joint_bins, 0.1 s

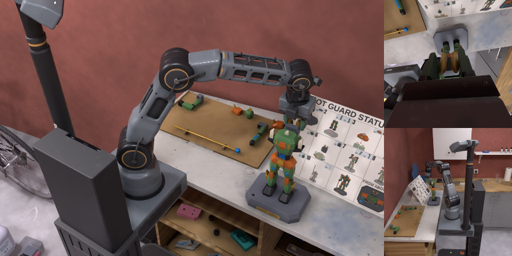R joints 55 21 80 8 72 123, 370 -399 304, 17 0 -98, 0 -100 0, 41. Torso joints 580. Base. Camera -615 -714 1121, 62 45 -64, 56 -83 -4

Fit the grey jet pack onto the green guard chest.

128 128 128 128 128 128 158 128 128 128 128
